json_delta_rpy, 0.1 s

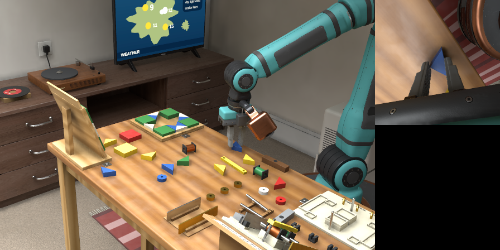R 457 -129 25, 0 0 -100, -96 29 1, 25. Base. Camera 1343 897 702, -51 -75 -42, -83 55 3

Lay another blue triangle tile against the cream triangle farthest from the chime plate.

{"arm": {"position": {"x": 0.0, "y": -2.0, "z": 13.0}, "rotation": {"roll": 0.0, "pitch": 0.2, "yaw": 0.5}, "grip": 0.14}}
